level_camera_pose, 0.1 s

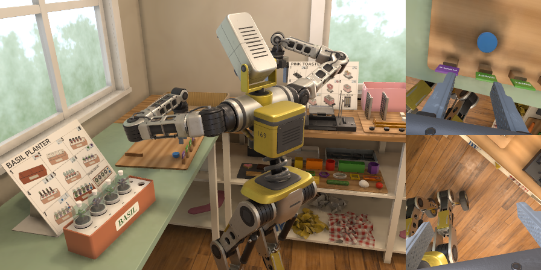R 336 466 1724, 0 100 0, 81 0 58, 110. L -127 650 1509, 0 100 -1, 23 1 97, 47. Base. Camera 1583, -2 39 92, 100 6 0
R584616681500600500581500558110 L468663627500600499523501597047 B500500500

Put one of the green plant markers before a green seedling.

R584617681 L471666632500600500522500597049
